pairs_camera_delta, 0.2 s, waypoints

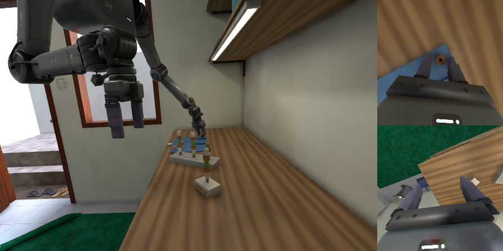R -159 7 459, 6 98 21, 19 -22 96, 94. L 103 68 1350, 29 83 48, 78 9 -62, 40. Base. Camera 394, -6 -98 -21

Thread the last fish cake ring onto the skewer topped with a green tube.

R: position x=+0 y=+0 z=+0 | L: position x=+0 y=+6 z=+1
